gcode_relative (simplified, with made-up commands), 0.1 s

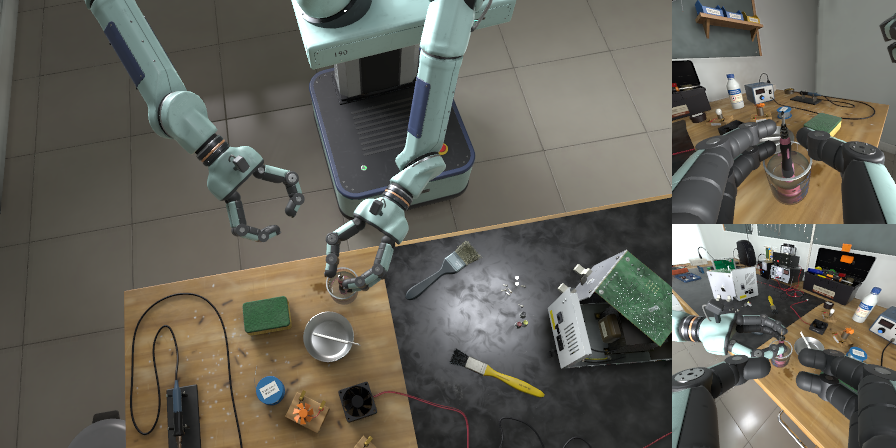R 630 -392 185, 70 49 -53, 57 -82 0, 30, tips 0 -27 158, 15 26 160, -15 25 160. L 730 -307 91, 63 -75 -19, -77 -64 -2, 25, tips 0 28 176, 15 -19 177, -15 -22 178. Camera 1094 -330 1180, -40 3 -91, 24 97 -7

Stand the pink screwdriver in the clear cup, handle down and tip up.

T1 G91 G1 X0.0 Y0.0 Z0.0 A0.0 B0.0 C0.0 S30.0
T2 G91 G1 X0.0 Y0.0 Z0.0 A0.0 B0.0 C0.0 S32.8
T2 M100 (thumb) 0.0 -1.9 0.1
T2 M100 (middle) 0.0 1.0 0.1
